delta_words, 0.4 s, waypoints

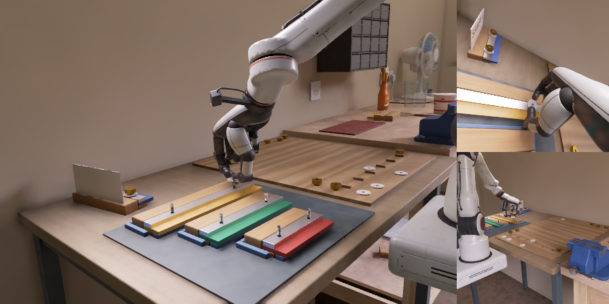R 2 270 828, 0 100 0, -46 0 89, 11, tips 25 44 155, 25 87 157, 9 64 89, -14 60 79, -31 60 72. Camera 317, -1 24 97, 100 4 0

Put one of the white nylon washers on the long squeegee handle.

R down 10 close 11t501506498i501494497m500500500r500500500l501500500
